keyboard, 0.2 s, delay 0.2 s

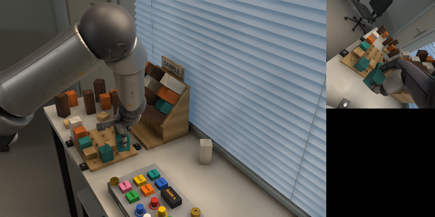R -124 566 765, 0 100 0, -36 0 93, 31, tips 13 17 104, 20 61 105, 6 61 105, -8 34 51. Base. Camera 1390, 0 51 86, 100 0 0

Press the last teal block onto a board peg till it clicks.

> a22 f9 w36 q3 x14
